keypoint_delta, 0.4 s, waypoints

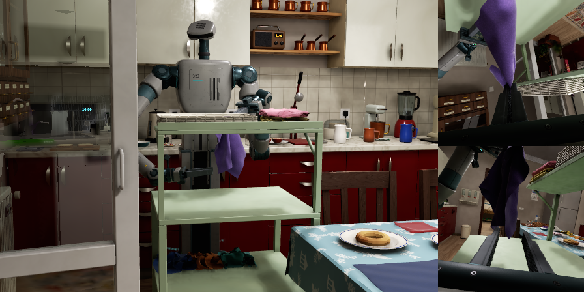R -38 386 2257, 99 -12 -2, -2 0 -100, 50. L 57 147 2297, -64 37 -67, 73 0 -69, 3. Base. Camera 1301, 0 12 99, 100 -1 0

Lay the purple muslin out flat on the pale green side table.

R555500504501495492496495492 L500500500497500503504500497 B500500500
